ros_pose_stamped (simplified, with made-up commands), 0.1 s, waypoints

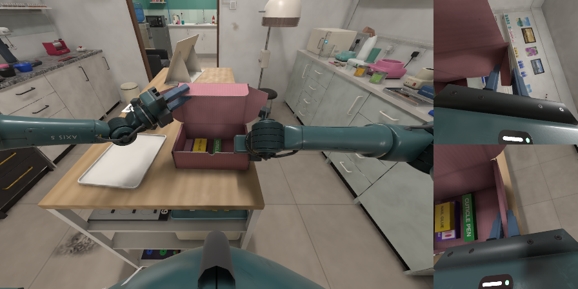R 497 -106 896, 65 -1 -76, -3 -100 0, 9. L 568 93 1062, 59 -76 26, -41 0 91, 26. Base. Head 0 41. Camera 113 0 1252, 75 0 -66, 0 -100 0
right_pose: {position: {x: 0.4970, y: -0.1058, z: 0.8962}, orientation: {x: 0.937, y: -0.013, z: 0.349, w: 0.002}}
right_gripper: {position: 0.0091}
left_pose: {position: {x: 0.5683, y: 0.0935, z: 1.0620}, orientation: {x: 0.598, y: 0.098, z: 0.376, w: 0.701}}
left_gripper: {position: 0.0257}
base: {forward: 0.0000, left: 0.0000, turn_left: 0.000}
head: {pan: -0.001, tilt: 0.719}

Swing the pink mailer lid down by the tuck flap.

right_pose: {position: {x: 0.4969, y: -0.1059, z: 0.8962}, orientation: {x: 0.938, y: -0.012, z: 0.347, w: 0.000}}
right_gripper: {position: 0.0000}
left_pose: {position: {x: 0.5671, y: 0.0951, z: 1.0685}, orientation: {x: 0.632, y: 0.165, z: 0.322, w: 0.685}}
left_gripper: {position: 0.0341}
base: {forward: 0.0000, left: -0.0001, turn_left: 0.001}
head: {pan: -0.003, tilt: 0.719}
